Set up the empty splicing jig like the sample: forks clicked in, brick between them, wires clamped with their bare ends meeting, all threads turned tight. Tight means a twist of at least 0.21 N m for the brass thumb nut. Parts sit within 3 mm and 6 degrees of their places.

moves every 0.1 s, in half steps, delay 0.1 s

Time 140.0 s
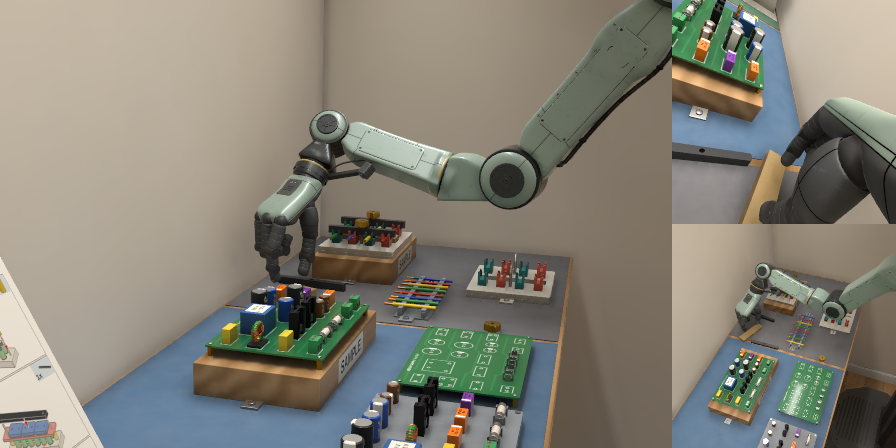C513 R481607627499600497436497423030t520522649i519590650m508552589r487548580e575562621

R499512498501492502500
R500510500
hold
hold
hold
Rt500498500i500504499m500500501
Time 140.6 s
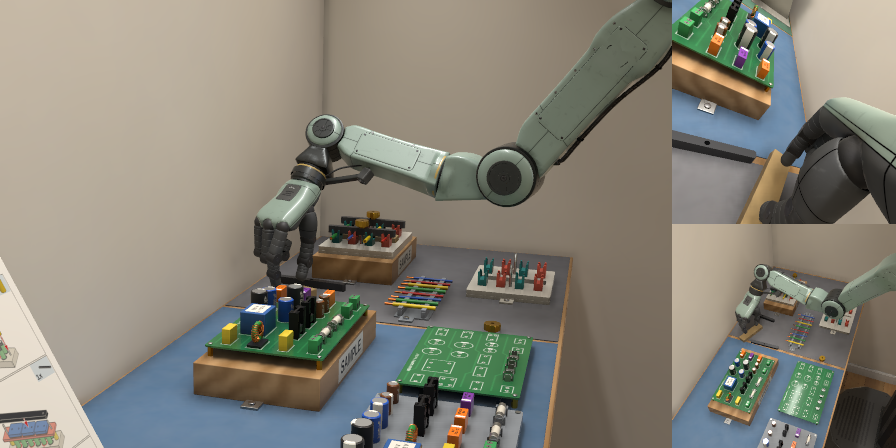C513 R481609627499600498439497421030t520522649i519590650m508552589r487548580e574561621

Rt499483501i500521497m499505512r500500507
Rt497460496i500544489m497533539r498511532
Rt498445485i506551483m497571542r496555554
Rt500451477i508542481m498592525r497597538
Rt501470480i507526485m500569503r499596510
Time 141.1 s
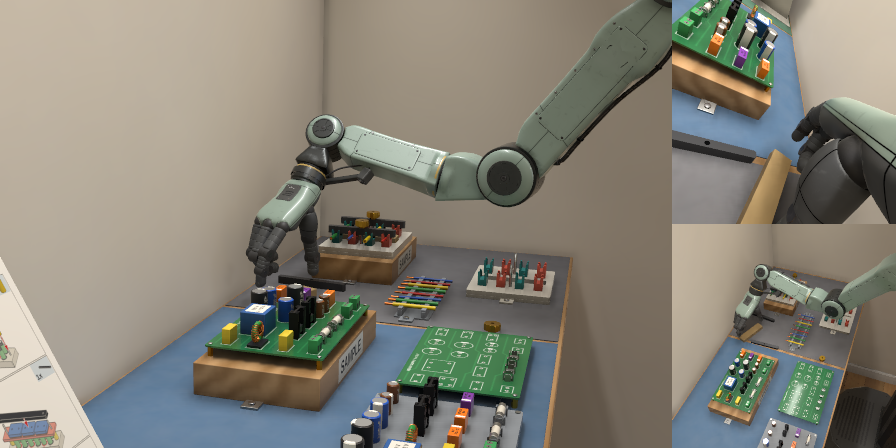C513 R481609627499600498439497421115t518477643i522637638m505598634r484575626e574562621

Rt502488489
Rt501496495i501505496m500515493r501522490
Rm500508496r500506496
Rt500504502i500495505m500499503r500497504
Rt500507506i500491508m500492508r500492508
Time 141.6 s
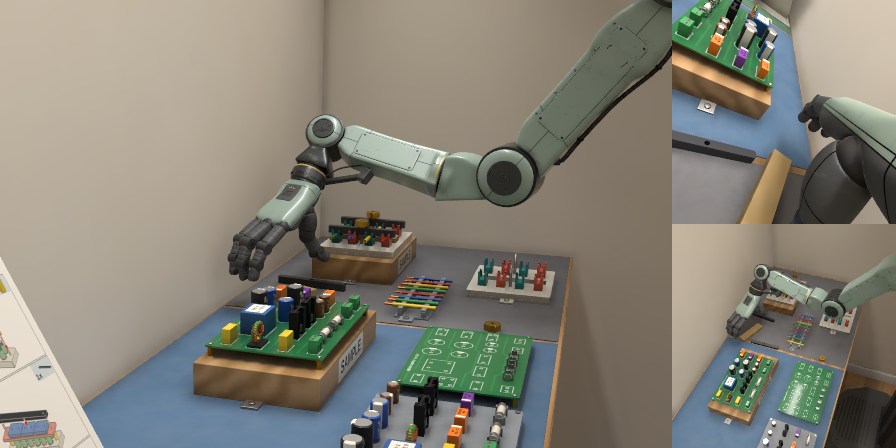C513 R481609627499600498439497421115t519457626i527655627m505655628r484655623e574562621

Rt500510510i500488511m500488511r500489510
Rt500512510i500488510m500488510r500488510
Rt500512509i500489509m500489509r500489509
Rt500509506i500494505m500495504r500489508
Rt500506503i500494504m500495503r500495503
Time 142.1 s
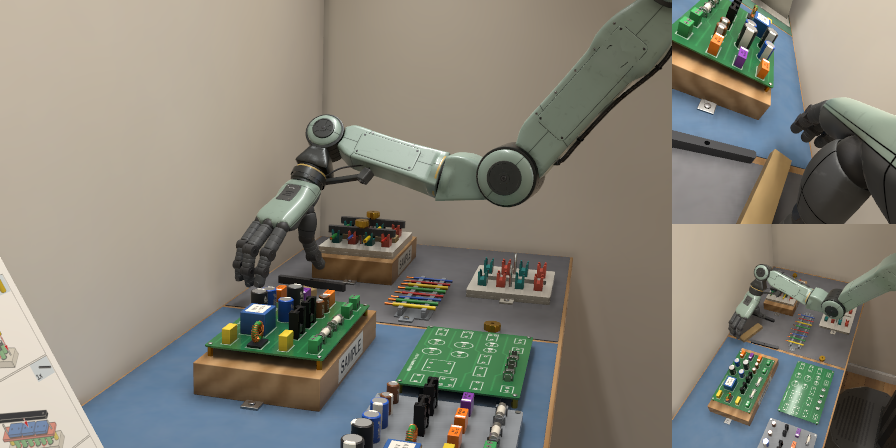C513 R481609627499600498439497421115t519472639i527639641m505639642r484640637e574562621

Rt500503502i500495503m500496503r500496502
Rt500502501m500496502
Rt500501501i500498501m500499500
Rt500500499i500496502m500497501
Rt500496497i501500500m500500501
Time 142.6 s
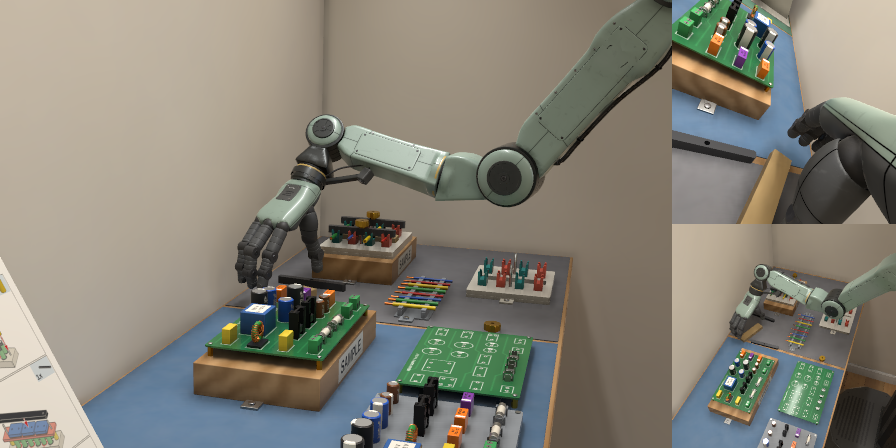C513 R481609627499600498439497421115t519477642i527633645m505634645r484634640e574562621

Rt500502501i500501500m500500501
Ri500502499
Rt502503502
Rt500501501
hold
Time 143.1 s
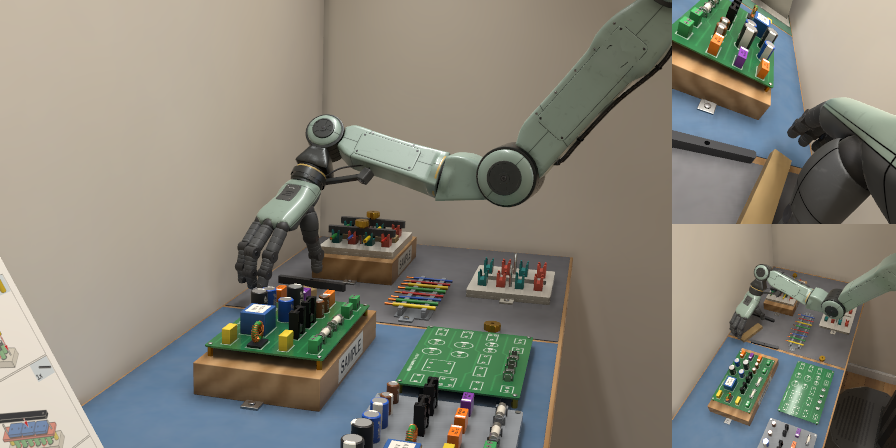C513 R481609627499600498439497421115t521479643i527633645m505634646r484634640e574562621

R500508500t499500500
R500526500503502500500
R500538500
R500540500500502500500
R501528502
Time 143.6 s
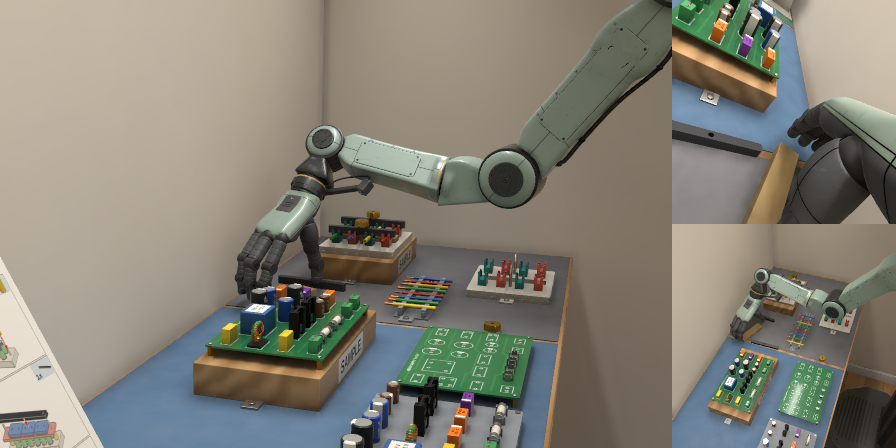C513 R481615627499600499438498421115t520479643i527633644m505634646r484634640e575562620

R501512502
hold
hold
Rt500504502i500496502m500496502r500498502
Rt500506503i500495503m500494503r500496503
Ri500495503r500496503
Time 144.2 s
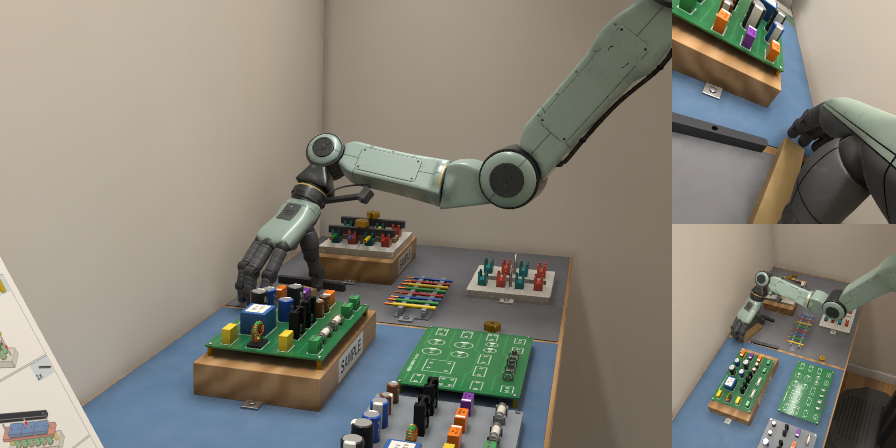C513 R481617627498600498438498422115t520480644i527632645m505632647r484634641e575562620

Rt500504502i500495503m500495503r500494503
Rt500503502i500494503m500495502r500494502
Ri500494502m500495501r500494502
Rt500498499i500499500m500494500r500495501
Rt500511503i500495502m500498501r500495500
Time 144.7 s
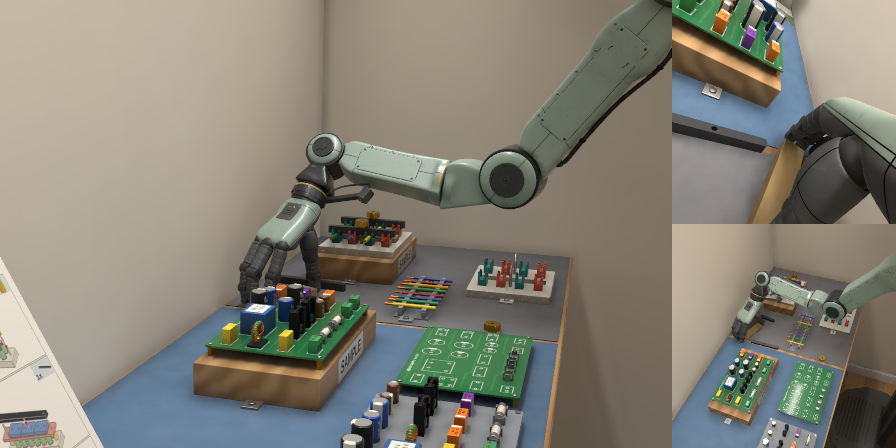C513 R481617627498600498438498422115t519483646i527626649m505625650r484625645e575562620

Rt500522505i500491503m500496501
Rt500531506i500486504m500494501
Rt500528505i500485504m500492501
Ri500484504m500491500
hold
hold
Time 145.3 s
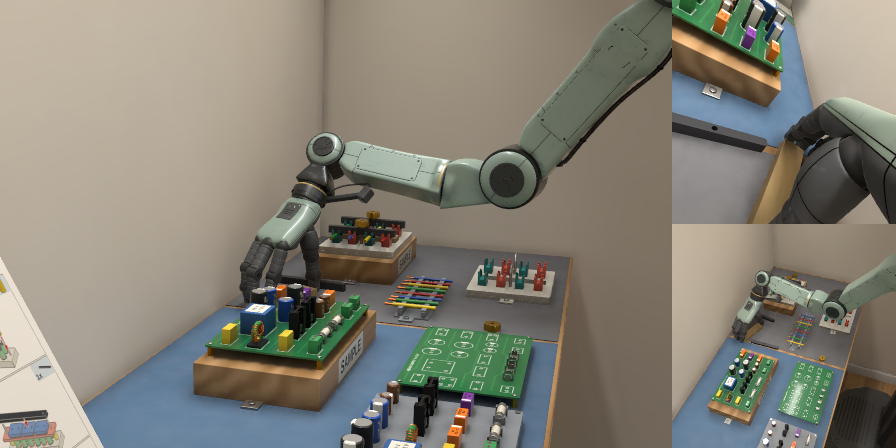C513 R481617627499600499438498422115t519487647i527626649m505625650r484621645e575562620

Ri499486504m500491501r499511497
hold
Rr499510497
Rr499506499
hold
Ri500488503r500503500
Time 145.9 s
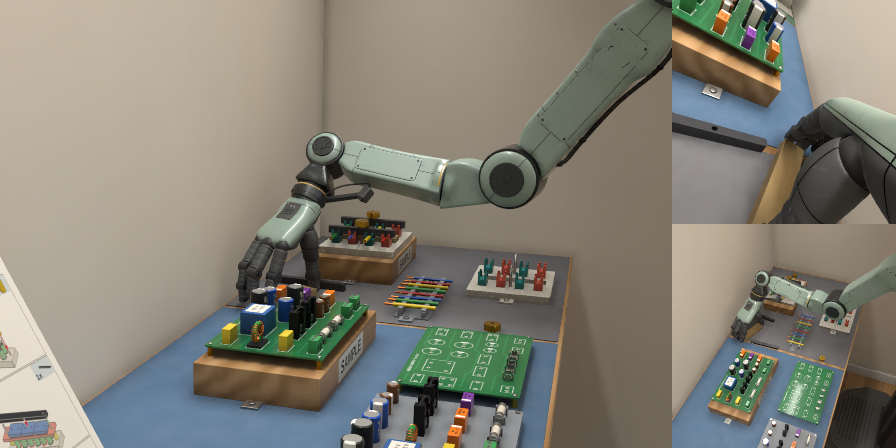C513 R481617627499600499438498422115t519487647i527627649m505626650r483634642e575562620

Rr500504499
hold
hold
hold
R500496500500502500500
R500486500502504499500
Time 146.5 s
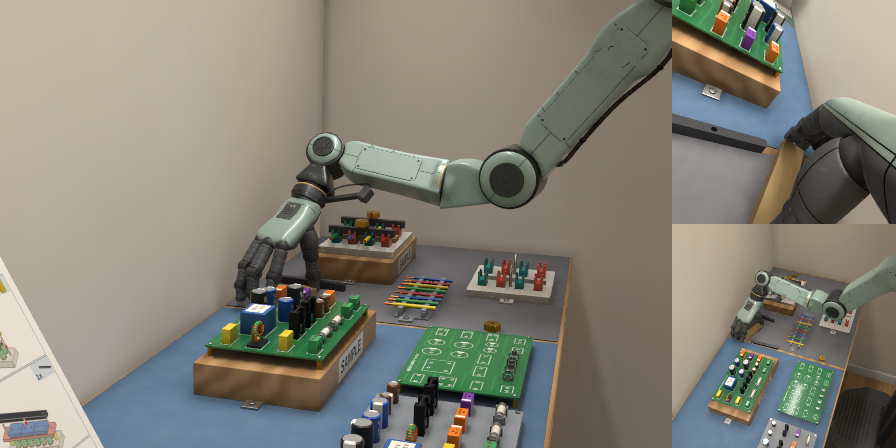C513 R481617627498600498438497422115t519486647i527626649m505625650r483638641e575562620

R500480500502504499500
R501476502500506500500
R504464505500512500500
R507448508500518500500
R514438517500522500500
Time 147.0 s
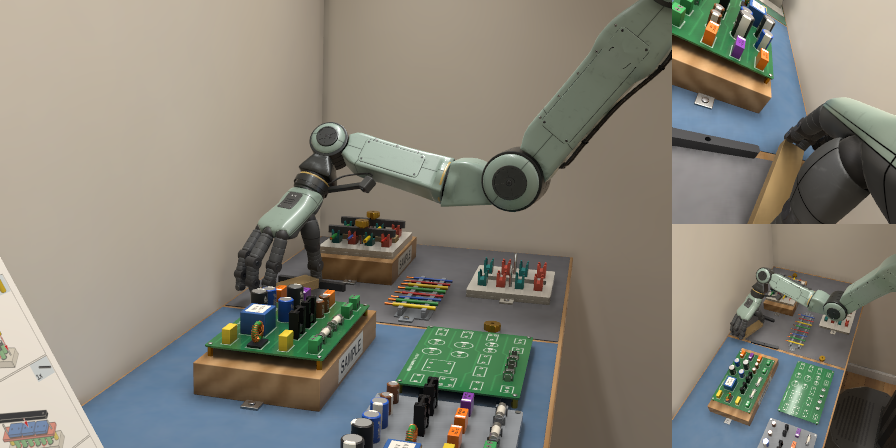C513 R482609628499600499432498427115t519486647i527625649m505625650r483638641e578564619

R525436529500526500500
R535448541500526500500
R543464547500526500500
R537482542499520498500
R530494535499514498500
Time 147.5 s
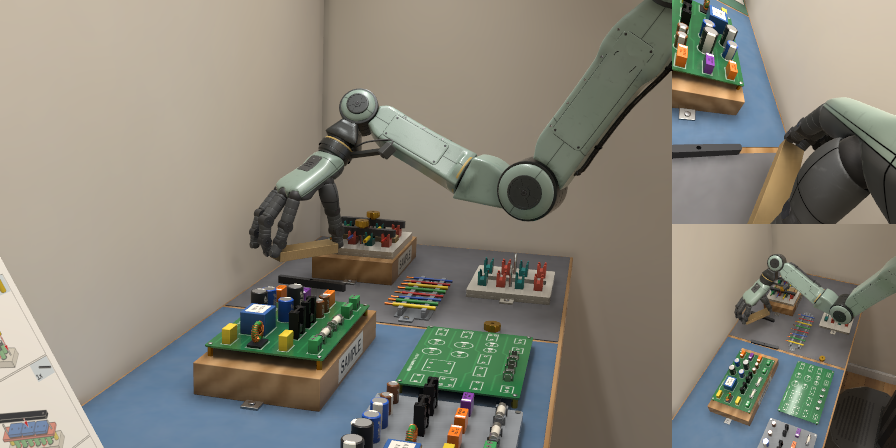C513 R489596636497600499417497444115t519486647i527625649m505625650r483638641e585568620

R530498535502516499500
R534500539502518499500
R535500541500518500500
R534502539500518500500
R528504532502514499500
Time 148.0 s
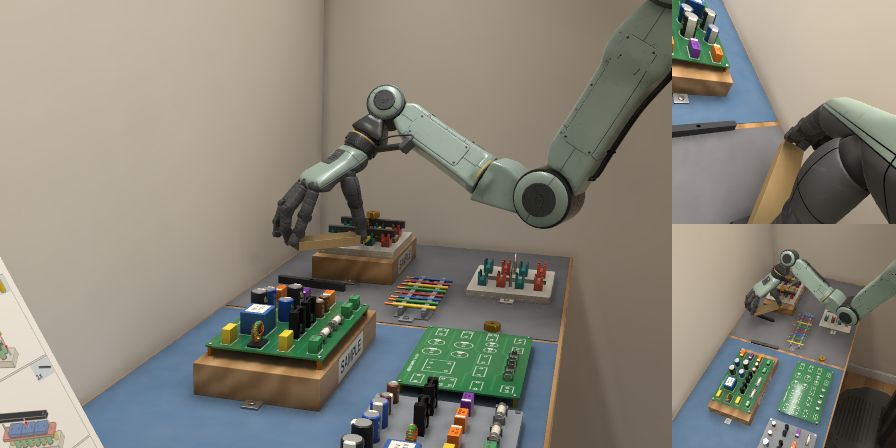C513 R499595648497600499408497460115t519486647i527625649m505625650r483638641e593571621

R521506524502510499500
R514514517500510500500
R509520511500508500500
R504514505502504499500
hold
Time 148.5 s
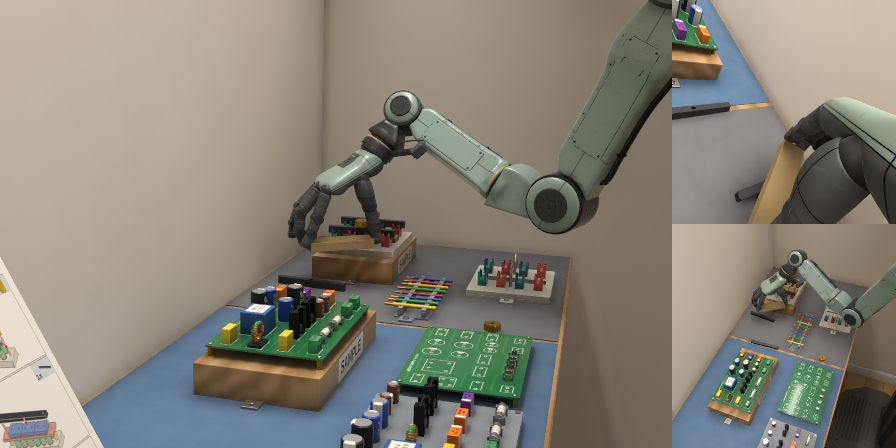C513 R504599653498600499405498469115t519486647i527625649m505625650r483638641e597573620

hold
hold
B494500500
B484500500
R504498499 B473500500
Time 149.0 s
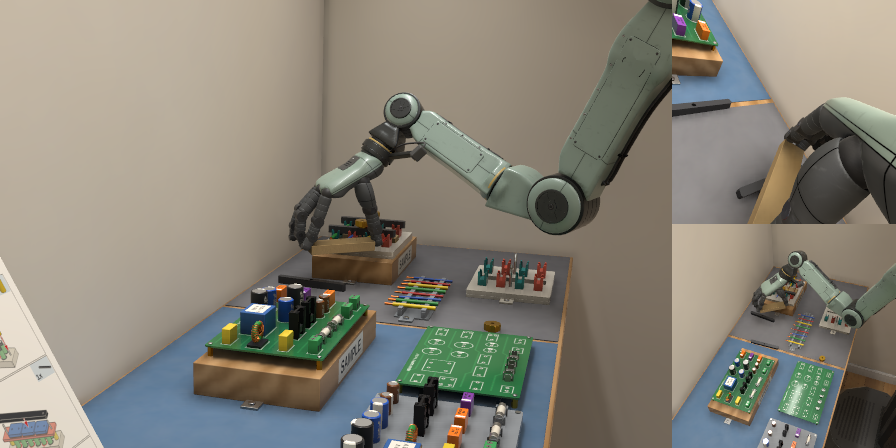C513 R504599653498600500405498469115t519486647i527625649m505625650r483638641e598573620

B464500500
B455500500
R504498499498502501500 B449500500
B445500500
B444500500
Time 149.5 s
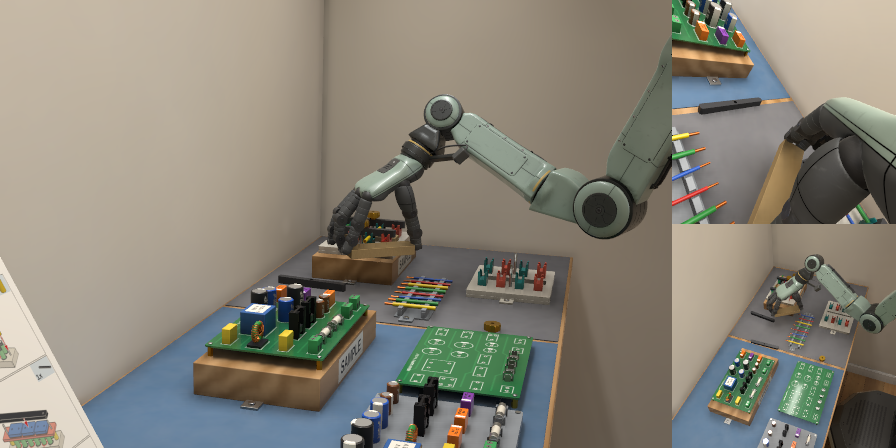C513 R528599645498600499405498470115t519486647i527625649m505625650r483638641e624573611

R500498500 B444500500
B447500500
B452500500
B459500500
B468500500
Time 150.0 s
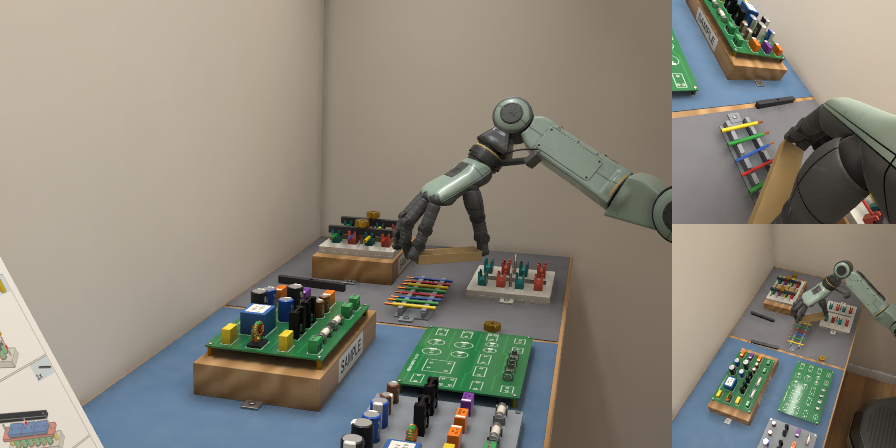C513 R556599636497600499405497470115t519486647i527625649m505625650r483638641e651573603

B478500500
B488500500
hold
hold
hold
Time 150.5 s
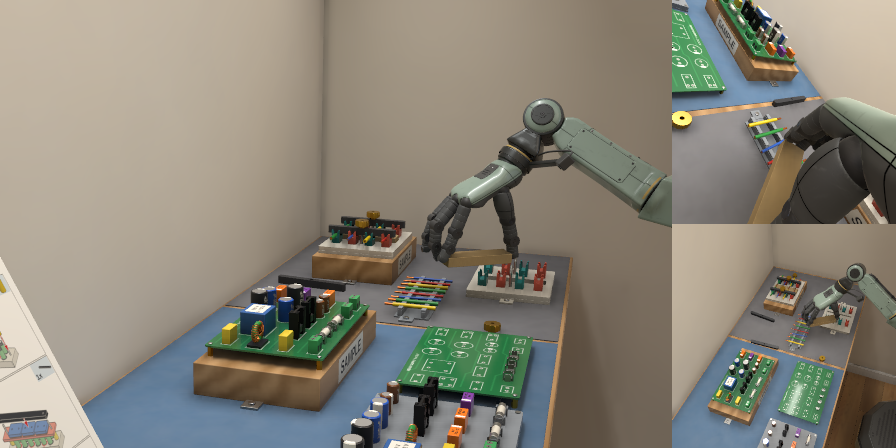C513 R564599634497600499405497470115t519486647i527625649m505625650r483638641e657573601

hold
hold
R503488500500504500500
R504478505500510500500
R513474515500514500500
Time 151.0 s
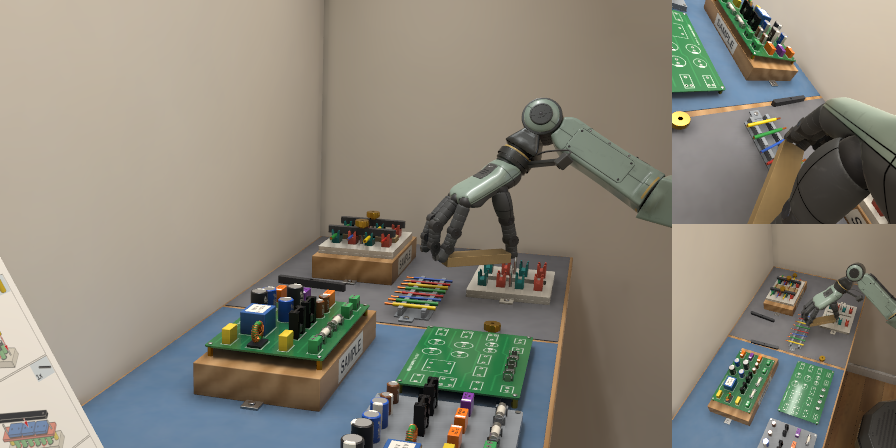C513 R564598634498600499404497471115t519486647i527625649m505625650r483638641e657573601

R522474526500518500500
R524482527500516500500
R522494526500514500500
R530500535502518499500
R539500545502524499500
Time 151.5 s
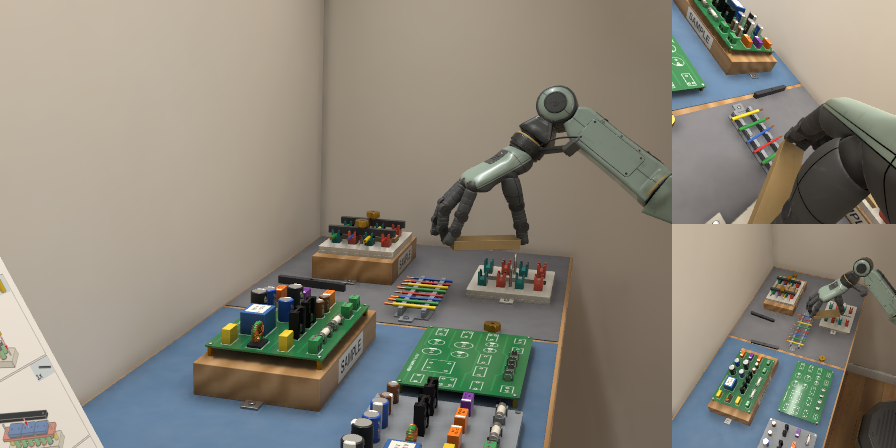C513 R569593640497600499401497485115t519486647i527625649m505625650r483638641e659574601

R546498550500526500500
R546498550500526500500
R535500541500522500500
R525504529502516499500
R525510529502516499500
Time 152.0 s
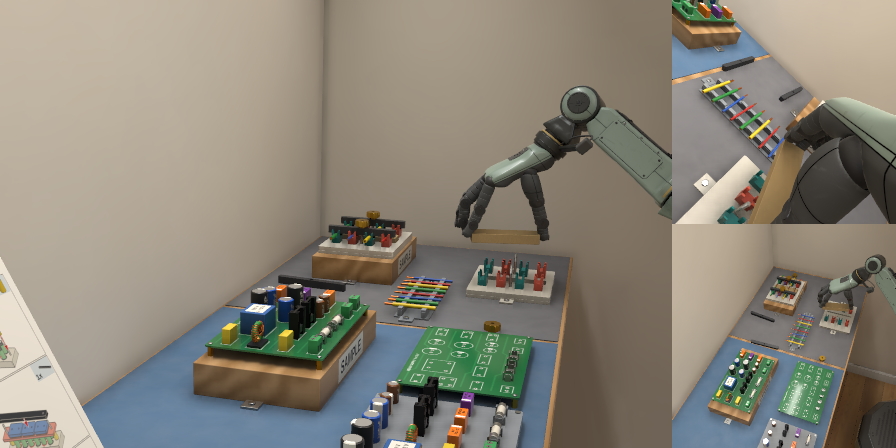C513 R580593653497600500400497509115t519486647i527625649m505625650r483638641e666576601

R529518533502520499500
R524528527500520500500
R516534515500516500500
R505528506502510499500
R501518502502506499500
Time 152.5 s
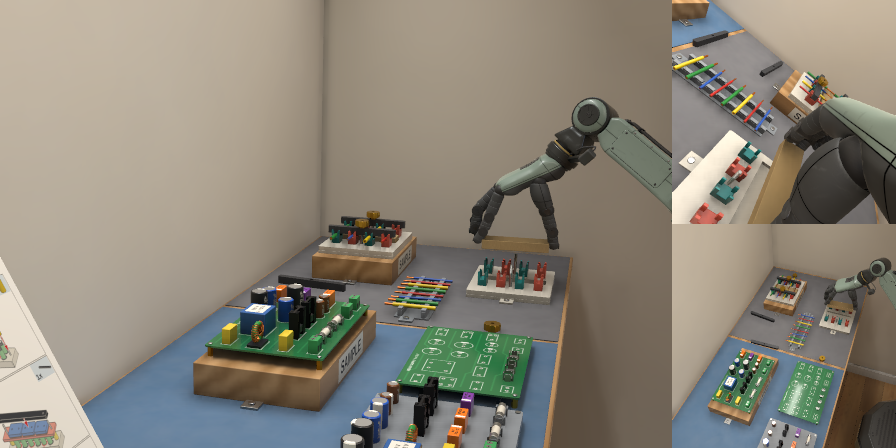C513 R587600660498600500404498526115t519486647i527625649m505625650r483638641e671578598

R499510498
hold
hold
hold
R500508500502500499500
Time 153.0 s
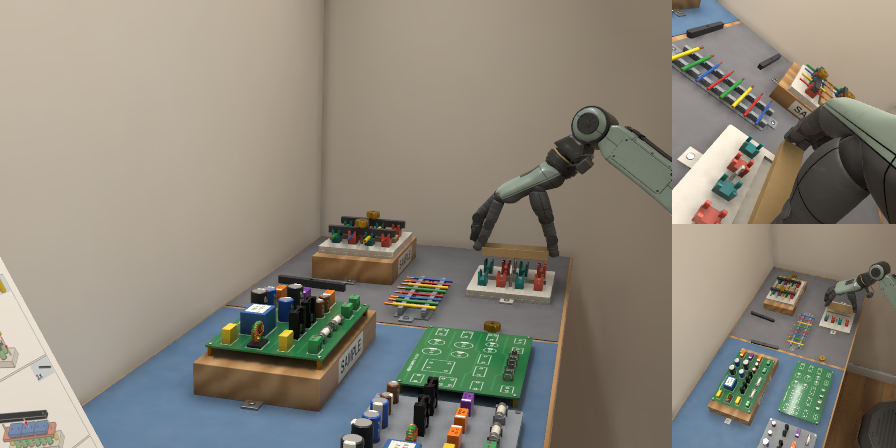C513 R586602660498600501404498528115t519486647i527625649m505625650r483638641e671578597

R500518500503500497500
R499526498503500495500
R497532500
R498534501502500499500
R500534500502500499500
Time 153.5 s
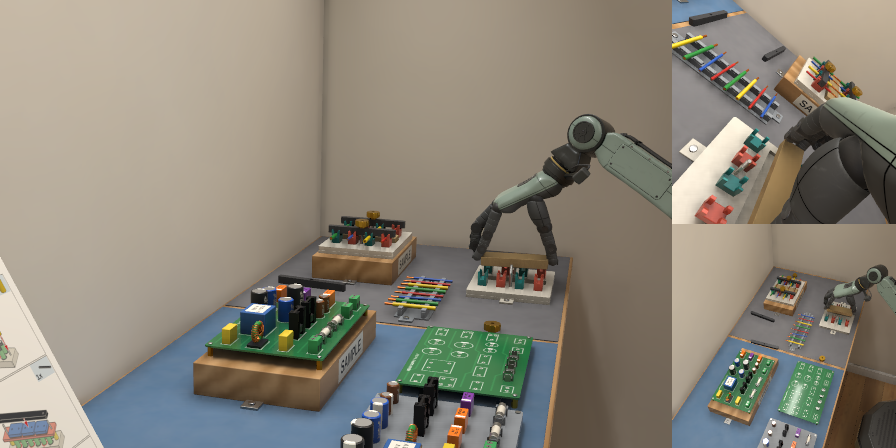C513 R586607660501600503404500528115t519486647i527625649m505625650r483638641e671578596

R502526499
R502516499
R500506500
R497502500
R496500498
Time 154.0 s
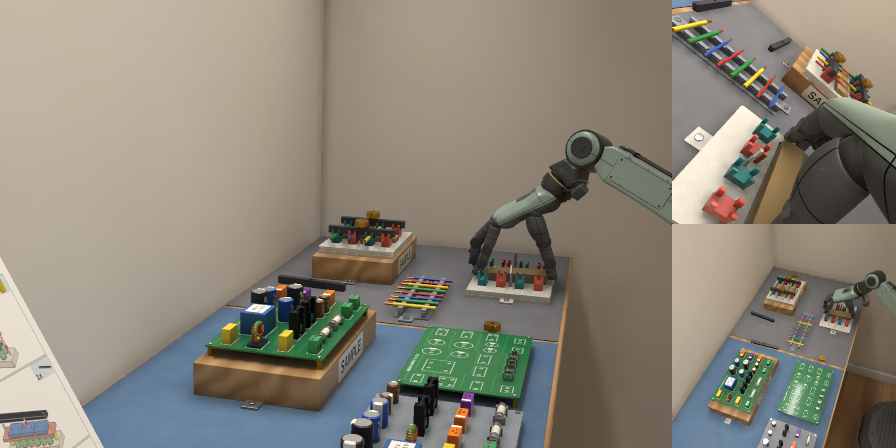C513 R586613660502600503404501528115t519486647i527625649m505625650r483638641e672578594

R496500498497500503500
R498502501491500508500
R504506505485500510500
R504506505488500508500
R503504503494500505500
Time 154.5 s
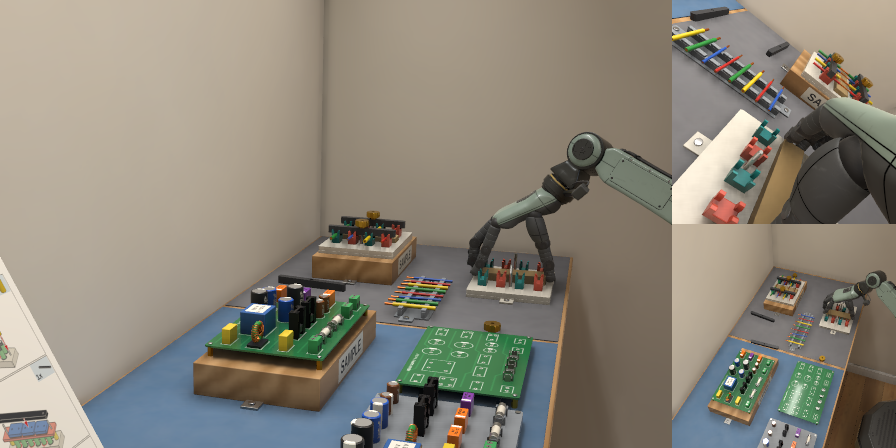C513 R586614660496600496404497528115t519486647i527625649m505624650r483638641e673578596

hold
hold
hold
Rt500520504i500489503m500494500r500502500
Rt500507502i500497501m500498500r500501500
Rt500499500i500501500m500501500
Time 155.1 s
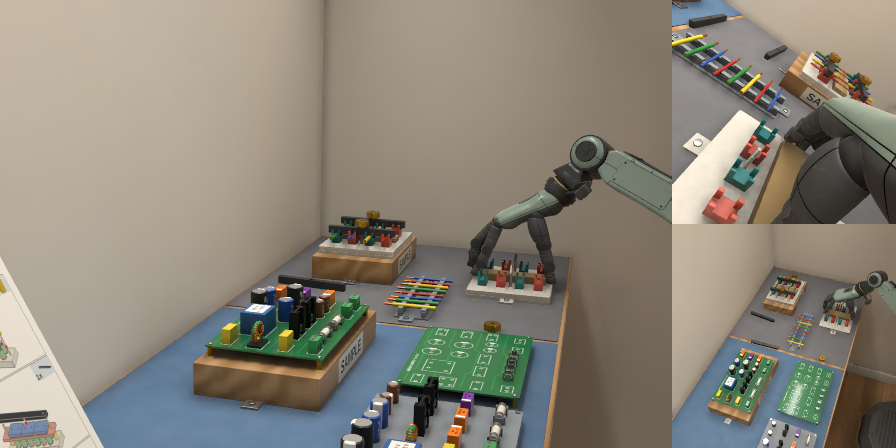C513 R586615660494600494404496528115t519485647i527625649m505624650r483640641e673578596

Rr500499499
Rt500500499i500502500m500501500r500500499
Rt500500499i500502499m500501499r500502498
R500502500t500496497i500504498m500504498r500504498
Rt500495497i500507497m500507496r500503498
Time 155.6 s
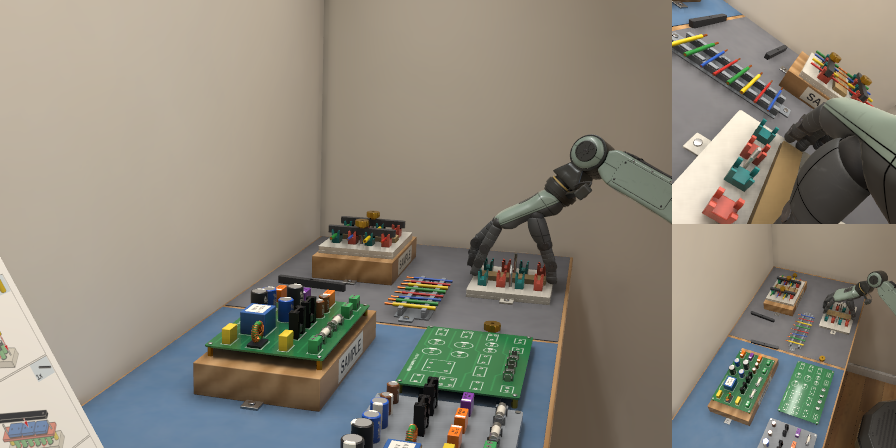C513 R586615660494600494404496528115t519484645i527627648m505626649r483640640e673578596

Ri500505497m500506497r501498500
Rt500499500r501494501
Rr501493502
Rr501495502
Rr500497502
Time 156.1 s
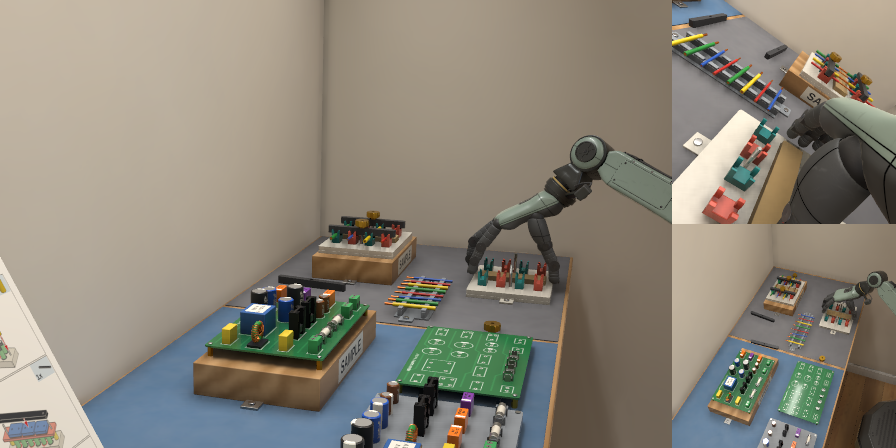C513 R586615660494600494404496528115t519479644i528633645m505633646r483636640e673578596

R500498500
R500494500
R500478500
R500460500
R500448500
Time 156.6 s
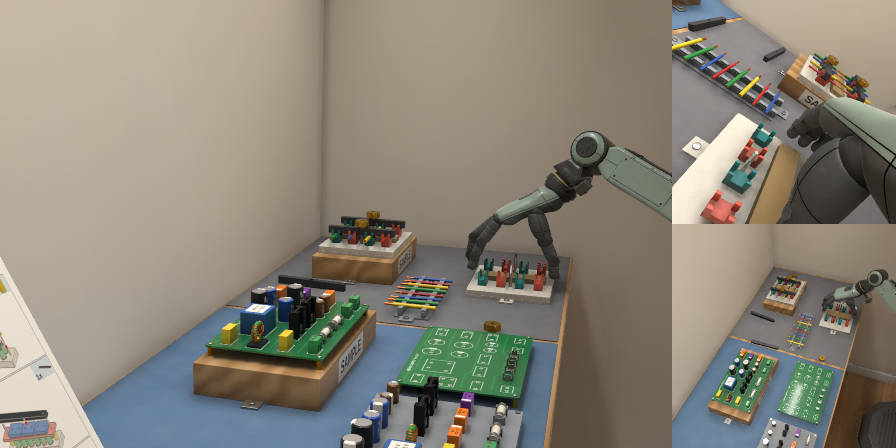C513 R586611660494600494404496528115t519480644i528633645m505633646r483634641e673578596

R500448500
R500468500
hold
hold
R499500498
hold
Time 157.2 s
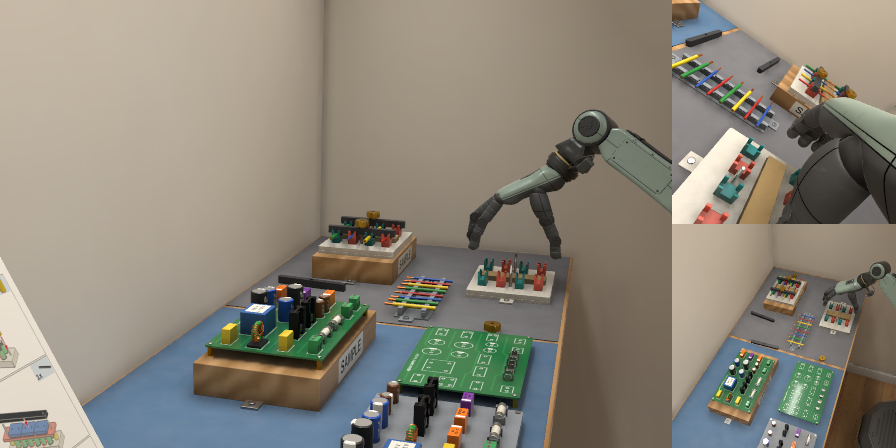C513 R586603660494600494404496528115t519480644i528633645m505633646r483634641e671577598

Rt500501500i498499501m500492501r500498501
Rt501503502i496496502m500462496r500473503
Rt501505503i494494503m501434475r501436488
Rt500507503i494493502m502432449r503420452
Rt500505502i496495502m502459454r503443441
hold
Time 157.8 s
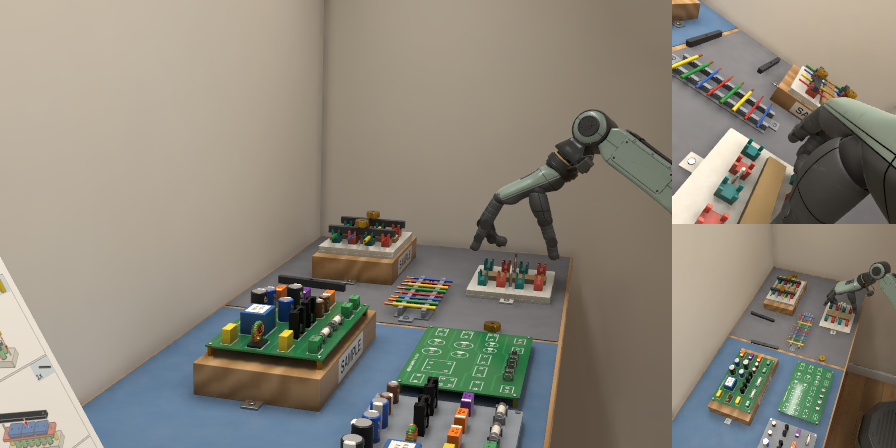C513 R586603660494600494404496528088t520486647i521626648m507560611r485557615e671577598

Rm501497492
Rm501498493r500499493
R500498500t500507501i500499500r500501494
R500492500500502500500t500510501i500495501
R499484498500506500500t500512501i500493501r500501498
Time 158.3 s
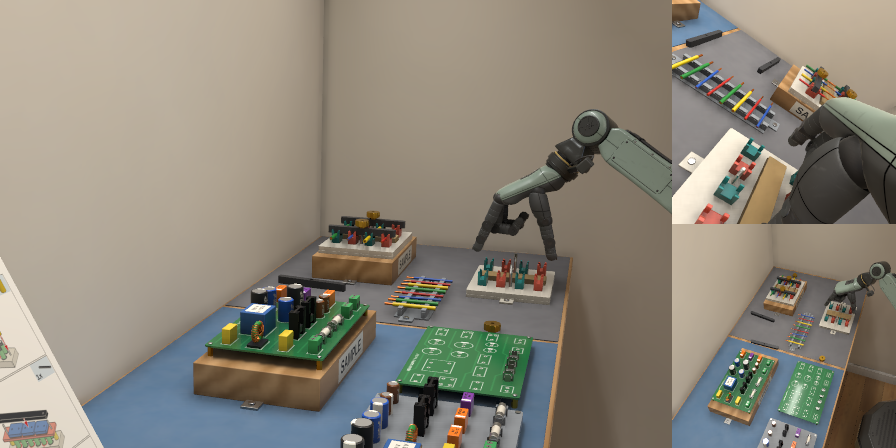C513 R586602660494600494404496528079t520490648i520624649m508552590r486548581e671577598

R494480490501514502500t500511500i500490501
R489480481501520502500t500511500i500490500
R487488479501520502500t500511500i500490500
R486494481501518502500t500511500i500490500
R481500475501520502500t500511500i500489500
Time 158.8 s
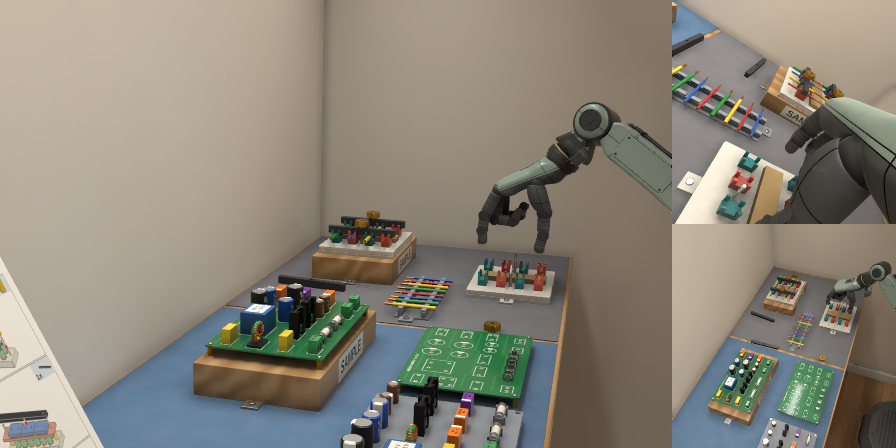C513 R584598657493600496409495541056t520506649i520610650m508552590r487548580e672578595

R477502467503526503500t500511500i500489500
R472500461504532505500t500510500i500489500
R469500455504536505500t500509500i500489500
R468500454504536502500t500509500i500489500
R468500457504536502500t500509500i500489500
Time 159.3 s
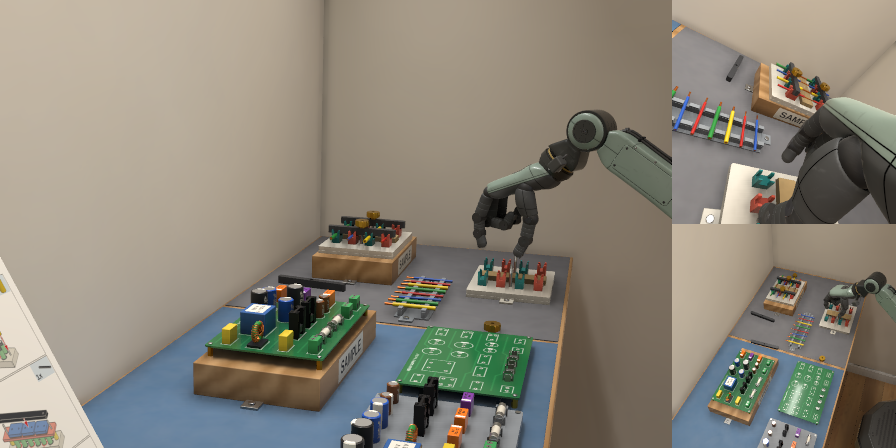C513 R577598648489599501423491564032t520522649i520593650m508552590r487548580e673580587

R468500457504536502500t500509500i501489500
R466500455503536503500t500509500i501489500
R466500455504536502500t500510500i501489500
R466500455504536502500t500507500i500493500
R466500455504534502500t500505499i500494499m500500499r500500499
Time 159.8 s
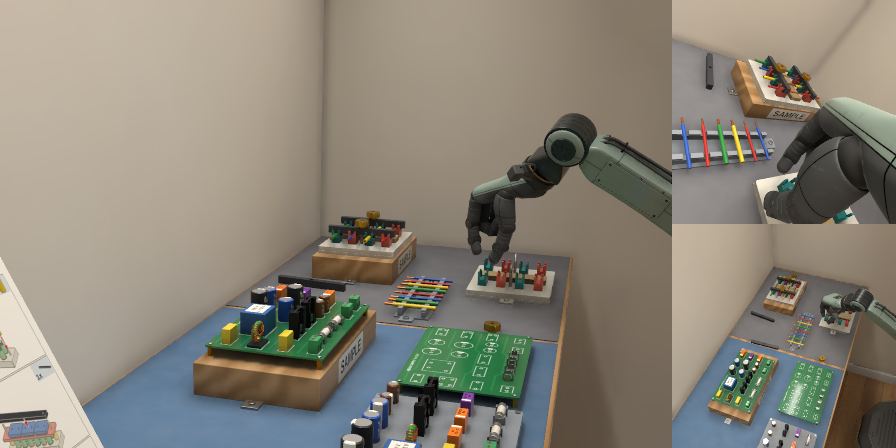C513 R567598635489599509453487587008t520537649i521575650m508552590r487548580e666579583

R466500455504534502500t500499500i500499500m500501500r501500500
R466500455504536499500t499502500i500498500r500500501
R466500455504536499500t500503499i500497499r499500500
R465500456503536500500t501514496i502487496m500500497r499500497
R466500458503536500500t500501500i500499500m500499500r500500499
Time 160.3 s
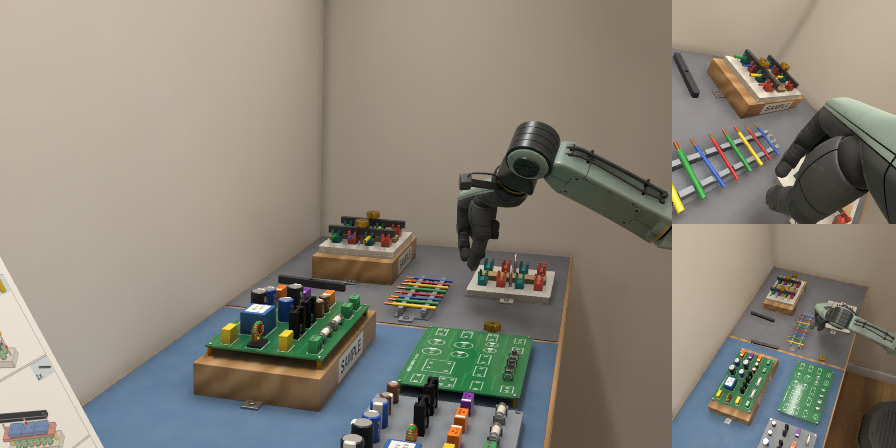C513 R558598623493598517486482597001t520541648i522570649m508553590r486548580e650574578

R470500462503530497500t500503500i500498500m500499499
R475500468503526497500t501509497i501492497m500500497r500501498
R481500475502522499500t500497501i499504501m500500501r500500501
R482502476500518500500i499506502
R478510471502524499500m500500503
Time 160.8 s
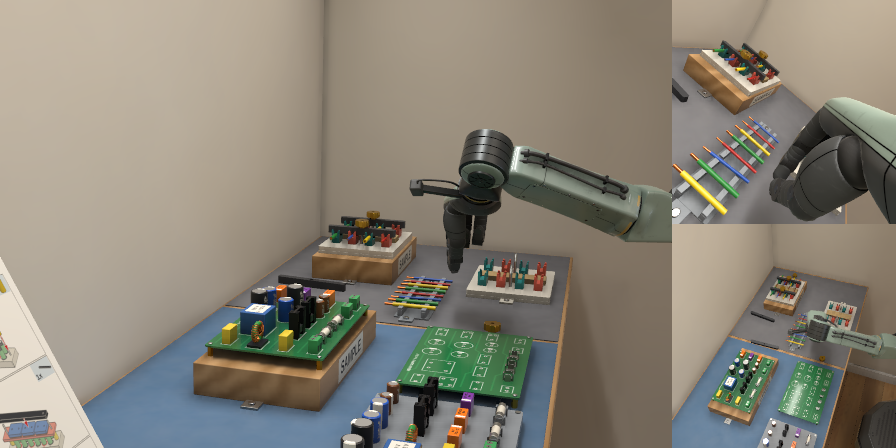C513 R551599614499598521512479597000t520547647i522566648m508552588r486549578e635566574

R474518467503530497500
R476528473503530497500
R486534483502528499500
R495530494502520499500
R500522500500510500500
